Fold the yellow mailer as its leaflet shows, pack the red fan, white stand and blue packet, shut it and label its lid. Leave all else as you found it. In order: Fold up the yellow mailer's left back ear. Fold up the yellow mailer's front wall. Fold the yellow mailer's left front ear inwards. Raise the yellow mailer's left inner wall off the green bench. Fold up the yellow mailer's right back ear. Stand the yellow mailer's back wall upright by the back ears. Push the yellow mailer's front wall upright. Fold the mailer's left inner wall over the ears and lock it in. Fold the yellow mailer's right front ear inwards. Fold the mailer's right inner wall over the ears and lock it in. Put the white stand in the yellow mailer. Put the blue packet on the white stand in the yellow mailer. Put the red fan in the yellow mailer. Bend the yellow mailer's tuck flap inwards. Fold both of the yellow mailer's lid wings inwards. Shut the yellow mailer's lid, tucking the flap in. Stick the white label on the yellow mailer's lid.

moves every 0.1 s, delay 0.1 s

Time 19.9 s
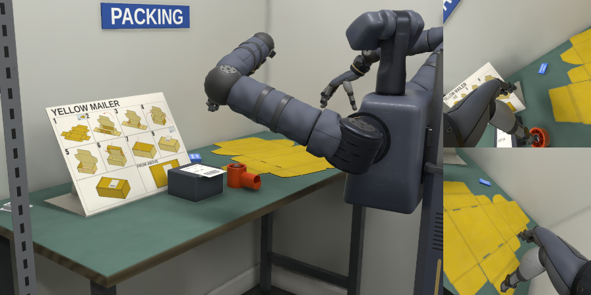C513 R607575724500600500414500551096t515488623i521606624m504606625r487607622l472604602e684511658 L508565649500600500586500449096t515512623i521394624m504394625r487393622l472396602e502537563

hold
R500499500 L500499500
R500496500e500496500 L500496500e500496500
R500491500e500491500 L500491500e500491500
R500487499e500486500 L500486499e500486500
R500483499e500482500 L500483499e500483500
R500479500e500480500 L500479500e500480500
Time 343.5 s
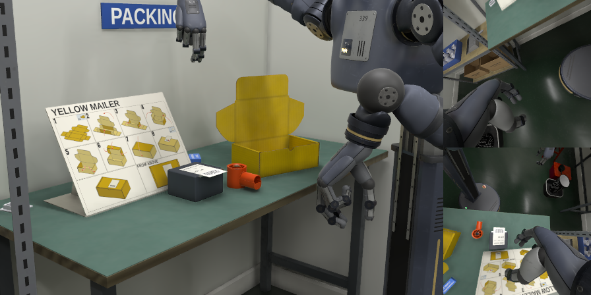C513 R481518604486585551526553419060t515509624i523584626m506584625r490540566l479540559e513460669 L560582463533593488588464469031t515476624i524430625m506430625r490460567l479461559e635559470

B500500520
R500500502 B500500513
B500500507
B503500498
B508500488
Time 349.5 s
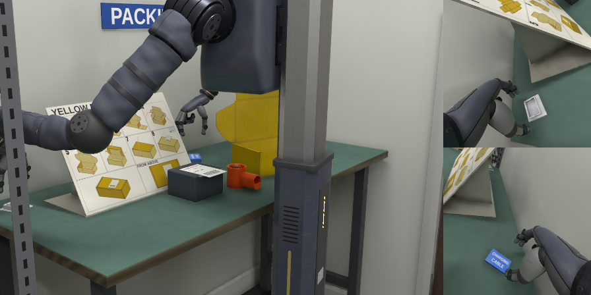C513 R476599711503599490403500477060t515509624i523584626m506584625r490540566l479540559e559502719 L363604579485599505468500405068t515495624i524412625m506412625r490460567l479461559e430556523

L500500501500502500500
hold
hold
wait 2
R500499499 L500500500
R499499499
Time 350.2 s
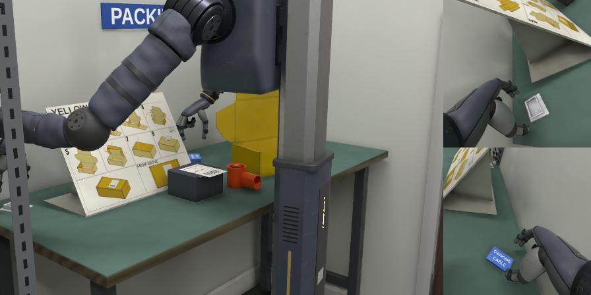C513 R476600711503599490403500477060t515509624i523584626m506584625r490540566l479540559e558502719 L363604579485599506466500406068t515495624i524412625m506412625r490460567l479461559e430556523

hold
hold
hold
R501512496500502501500 L504508500499503498500
R502524492501503501500 L507517500499505497500
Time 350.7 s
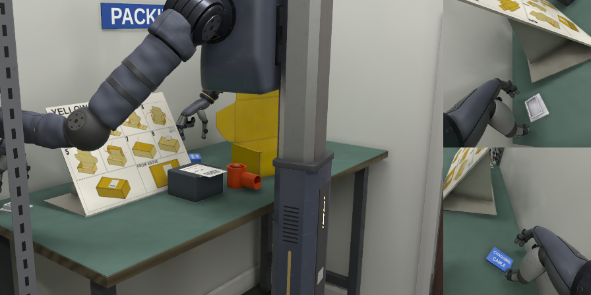C513 R476602710502599490402500479060t515509624i523584626m506584625r490540566l479540559e557503720 L363605579486599505465500406068t515495624i524412625m506412625r490460567l479461559e429556524

R502532492 L505523500499504497500
R501533495501501500500 L503523500
R501527498 L501519500
R501518499 L501514500500501500500
R501509499
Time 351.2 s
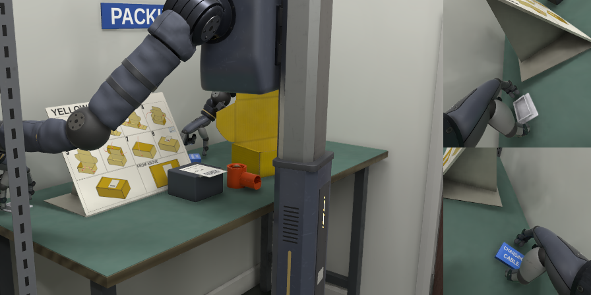C513 R476617707502600491402500481060t515509624i523584626m506584625r490540566l479540559e552510720 L365617579489599505461500408068t515495624i524412625m506412625r490460567l479461559e429556527

L500502499
hold
hold
hold
R500500500
L500499500
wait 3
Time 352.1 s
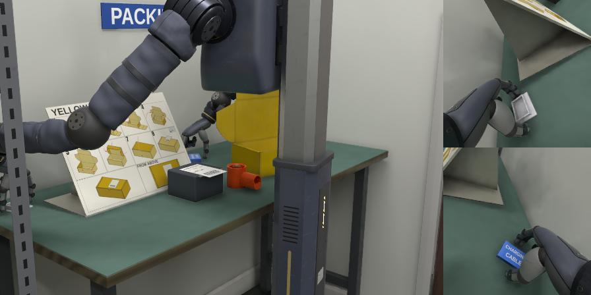C513 R476618707502600491402500481060t515509624i523584626m506584625r490540566l479540559e551511720 L365616579489599505461500408068t515495624i524412625m506412625r490460567l479461559e429556528

hold
Re503503499
Re508508497
hold
Re508507497
Re509509496
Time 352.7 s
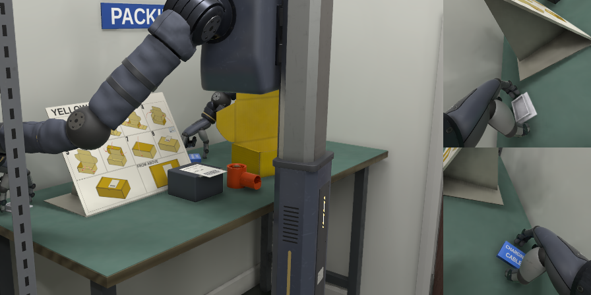C513 R476617707501600491402500481060t515509624i523584626m506584625r490540566l479540559e554514719 L365616579489599505461500408068t515495624i524412625m506412625r490460567l479461559e429556528

Re509508496
Re508509496
Re507509496
Re509509495
Re508510495
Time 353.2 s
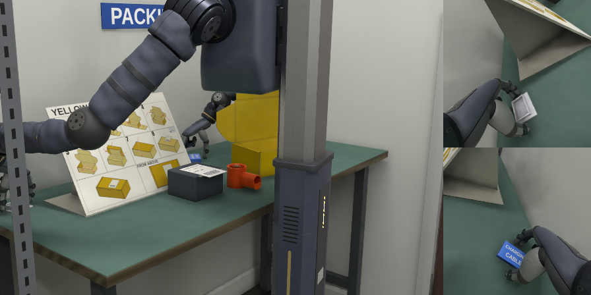C513 R476617707502600491402500481060t515509624i523584626m506584625r490540566l479540559e559518716 L365616579489599505461500408068t515495624i524412625m506412625r490460567l479461559e429556528

Re508510495
Re507509495
hold
hold
hold
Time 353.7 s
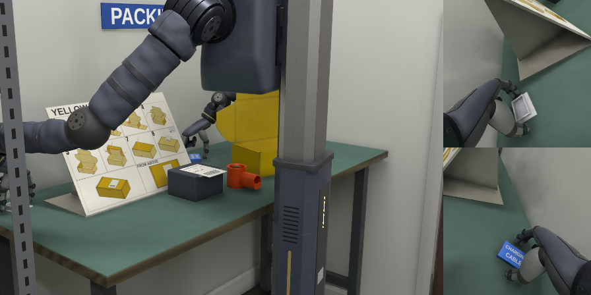C513 R476617707502600491402500481060t515509624i523584626m506584625r490540566l479540559e562522715 L365616579489599505461500408068t515495624i524412625m506412625r490460567l479461559e429556528

Rt500509500i500493500m500492500 Lt500491500i500509500m500508500
Rt500514500i500489500m500488500 Lt500487500i500513500m500512500
Rt500513500i500489500m500488500 Lt500488500i500513500m500512500
Rt500510500i500487500m500488500 Lt500489500i500512500m500512500
Rt500498500i500499500m500499500 Lt500501500i500499500m500503500
Rt500505499i500498499m500499499r500500499 Lt501494499i499501500m500501499r500500499l500500499
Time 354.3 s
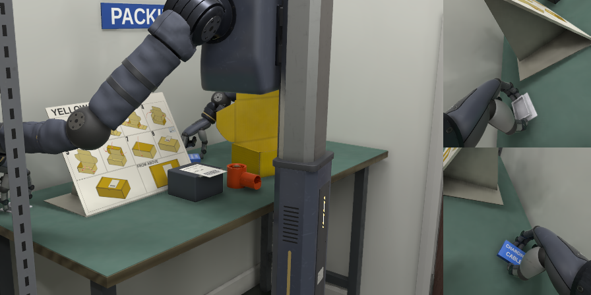C513 R476617707501600491402500481036t515520625i524571626m506571626r490540566l479540559e562522715 L365616579489599505461500408045t515485625i524425626m506425626r490460567l479461559e429556528

Rt501514497i499496498m500497498r500500497l500500498 Lt501486498i499503499m500503498r500500497l500500497
Rt501518496i499493498m500493497 Lt501482497i499508499m500506498
Ri499492498r500500497l501500497 Lm500507498r500500497l501500497
Rt501517496i499490498m499491497r500500497 Lt501483497i499511498m499510497r500500497
Rm499491498r500500497l501501498 Ll501499498
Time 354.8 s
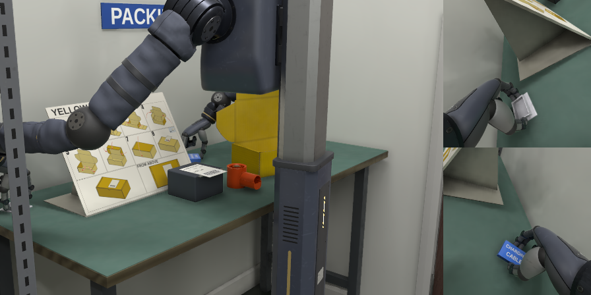C513 R476618707502600491402500481035t515522624i523572625m507572625r490540563l479540556e562522715 L365616579489599505461500408044t515483624i524424625m507423625r490460563l479461556e429556528

Rt502517496r500500497l500500498 Lm500510498r500500497l500499498
Lm500509498l500500498
Rr500501497l500500498 Lr499500497l500500498
hold
Lt501482497i500509499r500499498l500499499
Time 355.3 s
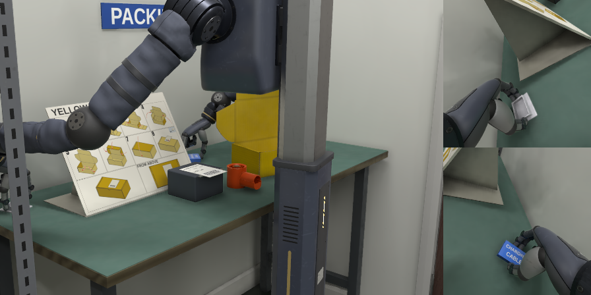C513 R476618707502600491402500481035t515522624i523572625m506571625r490540559l479540553e562522715 L365616579489599505461500408044t515483624i523425625m506424625r490460559l479460553e429556528

R500496500r500501498l500501498 L500496500
R500489500 L500490500
R499481501 L501483498r500499498l500499499
R497473502t501517496r499501499l500501499 L503478495
R496471503 L503477494
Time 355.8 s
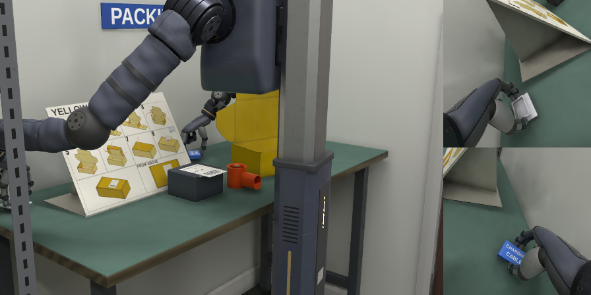C513 R476610708502600491402500481035t515522624i523572625m506571625r490542556l478541551e563517715 L366610578489599505461500408044t515483624i524425626m506424625r490458556l478459551e429556525

R497475502 L503480495r499499499
R498484502 L502487496
R499493501
L500498500
R500500500
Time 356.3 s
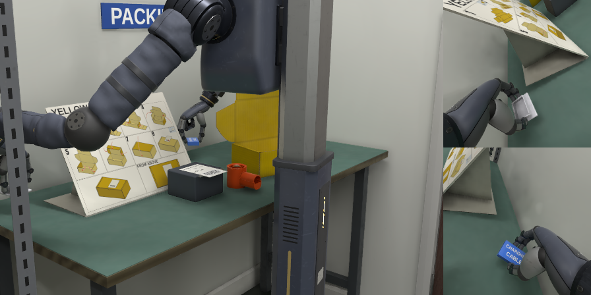C513 R475602709502600491402500481035t515522624i523572625m506571625r490542556l478542551e565514716 L366604576489599505461500408044t515483624i524425626m506424625r490457556l478459551e430556522

hold
R501494500500499501500 L501500499500497499500
R501480499500498503500 L503498496499491499500
R502465497500496505500 L506497494498486498500
R503453496501494506500 L508497493498484497500
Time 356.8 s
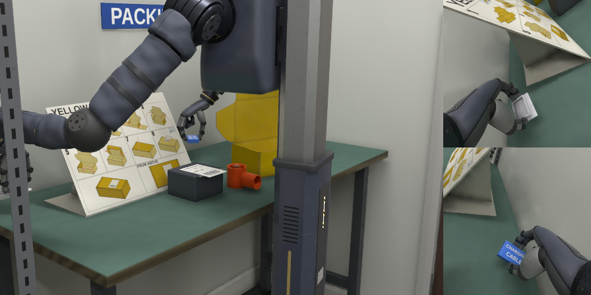C513 R475597708499600491402497478035t515522624i523572625m506571625r490542556l478542551e568508716 L367603576490599503469500405044t515483624i524425626m506424625r490457556l478459551e433557519

R504447496501492507500 L507497493498483497500
R503446497500492507500 L507497493498483498500
R502447496500493508500 L507496492498483498500
R500447494499493510500 L508496492497483497500
R498450491497493512500 L508496492497483497500
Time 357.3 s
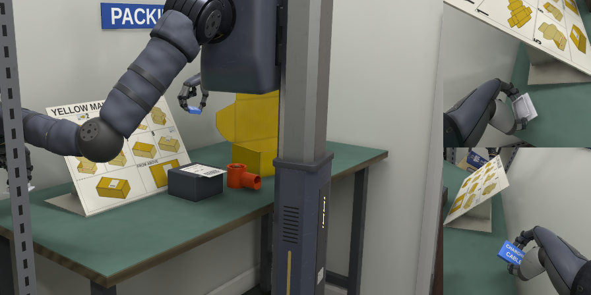C513 R476568706486599492408484465035t515522624i523572625m506571625r490542556l478542551e577492712 L371601571495600497501497400044t515483624i524425626m506424625r490457556l478459551e440560512

R494454489495494515500 L509496492498484497500
R491461487493496516500 L510494491498484497500
R490468486492497517500 L512492489496483497500
R489473485492498517500 L516490486495483497500
R488476485491498517500 L521486482495484496500
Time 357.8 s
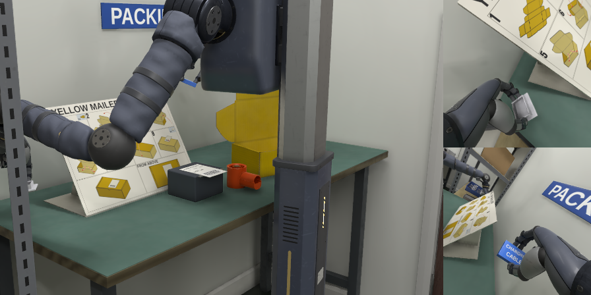C513 R470544698457588479421452461035t515522624i523572625m506571625r490542556l478542551e582488709 L379597565503599489534489407044t515483624i524425626m506424625r490457556l478459551e448562506

R488478485491498517500 L526481478495486496500
R487479485491498517500 L530478476494488496500e518497481
R487480485492498516500 L532477474493488496500
R489482486493499515500 L533476474492489495500
R492486490494499512500 L530478476493490495500
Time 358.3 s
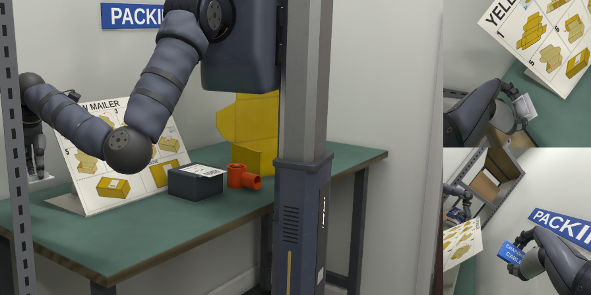C513 R463532690434566465441425469035t515522624i523572625m506571625r490542556l478542551e581493710 L395586551514597480555476420044t515483624i524425626m506424625r490457556l478459551e458560494

R496493496 L523483481495492496500
R498498499 L515489488497495497500
R499500500 L507495495
hold
hold
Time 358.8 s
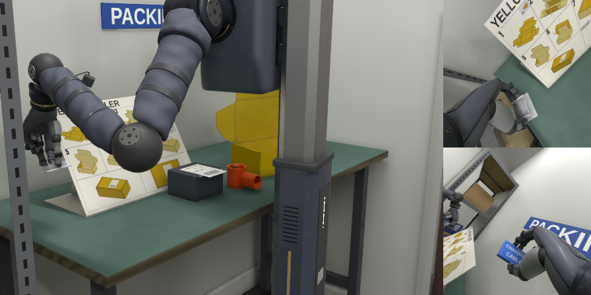C513 R462530688431562463446422470035t515522624i523572625m506571625r490542556l478542551e580493711 L403580546519595477560470426044t515483624i524425626m506424625r490457556l478459551e461558490

L499500500499500500500
L500500500
L500500500500500500500
B498500501
B490500503
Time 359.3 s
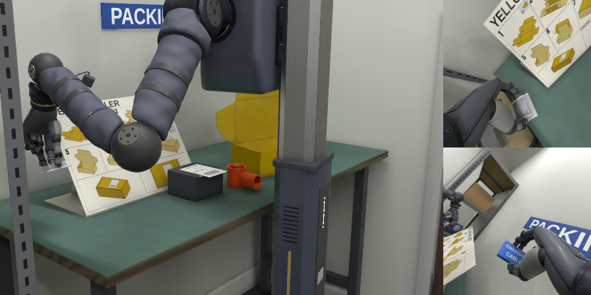C513 R462530688431562463445422470035t515522624i523572625m506571625r490542556l478542551e580493711 L403580546519595476560469426044t515483624i524425626m506424625r490457556l478459551e461558490

B478500507
B466500510
B456499513
B447499516
B441499518
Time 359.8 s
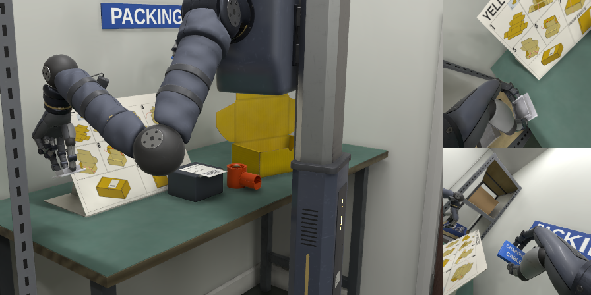C513 R472530678433562460447422468035t515522624i523572625m506571625r490542556l478542551e592493704 L419580533521595477563469429044t515483624i524425626m506424625r490457556l478459551e482558478

B437499518
B436499519
B437499519
B441499518
B446499517
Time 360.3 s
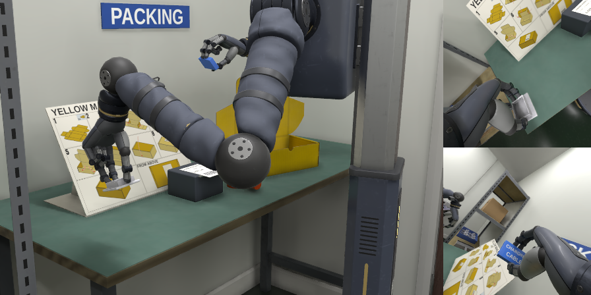C513 R497530659436562455449422464035t515522624i523572625m506571625r490542556l478542551e614493693 L454580511522595479568470433044t515483624i524425626m506424625r490457556l478459551e520558461

B454499514
B464500511
B476500506
B488500504
B497500499
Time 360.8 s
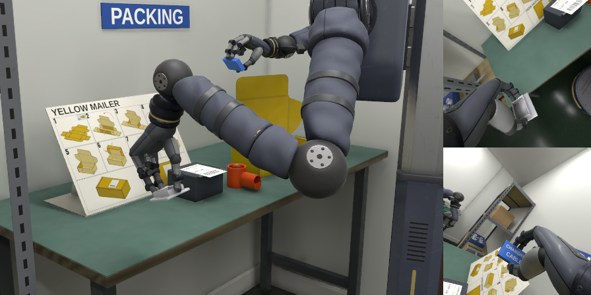C513 R512530649437562453451422462035t515522624i523572625m506571625r490542556l478542551e625493688 L475580499522595480571470436044t515483624i524425626m506424625r490457556l478459551e540558453

B500500490
B501500477
B500500465
R504499501 L502499501i498510498m500508498r500499500 B500500455
B500500447
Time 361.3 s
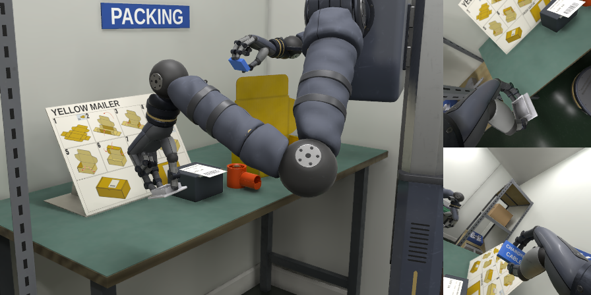C513 R519530655434562458448422466035t515522624i523572625m506571625r490542556l478542551e638493685 L470580508521595478565469431044t515483624i524425626m506424625r490457556l478459551e530558458

B500500439
L499500501 B500500432
B500500427
B500500424
R501500500500501500500 B500500422
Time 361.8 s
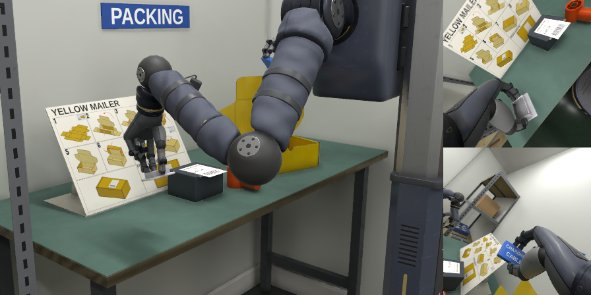C513 R550530671425562478440422482035t515522624i523572625m506571625r490542556l478542551e671493668 L463580544514595473544469415044t515483624i523425625m506424625r490457556l478459551e508558477

R501500500 B500500422
B500500424
B500500427
B500500432
B500500439
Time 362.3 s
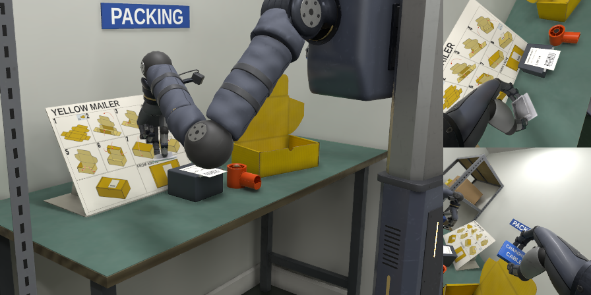C513 R585530678422562500438422500035t515522624i523572625m506571625r490542556l478542551e700493641 L465580580506595470518469407044t515483624i523425625m506424625r490457556l478459551e490558504

B500500447
B500500456
R498500500 B500500466
L499500499 B500500477
R499499500500499500500 B500500489
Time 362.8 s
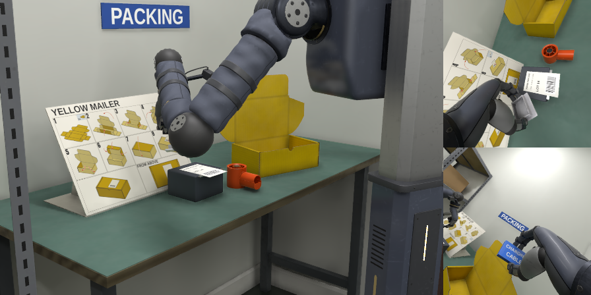C513 R603530678423562512439422509035t515522624i523572625m506571625r490542556l478542551e712493624 L471580599501595469504469405044t515483624i523425625m506424625r490457556l478459551e484558520

R499499500 L499500499
hold
hold
hold
Rt500517496i499492499m500492497r500501500
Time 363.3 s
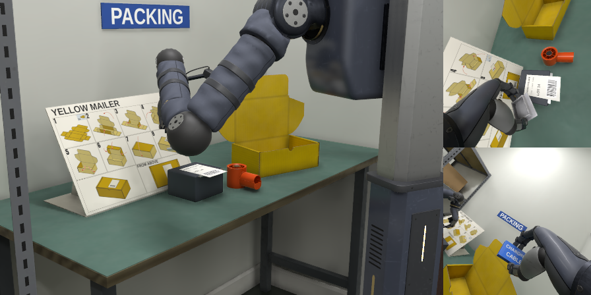C513 R604530678423562512439422509035t515522624i523572625m506571625r490542556l478542551e712493624 L471580600501595469503469405044t515483624i523425625m506424625r490457556l478459551e484558521

Lt500482497i500509499
hold
hold
hold
hold
